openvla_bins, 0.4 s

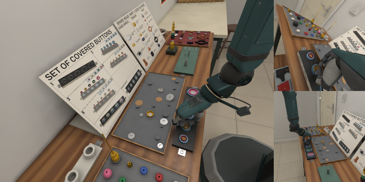R 176 126 505, 7 73 68, -99 13 -4, 4, tips 17 33 106, 18 61 108, 6 43 67. Camera 474, -12 -72 -68

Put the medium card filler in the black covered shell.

128 128 128 128 128 128 26 128 126 128 127 131 128 128 128 132
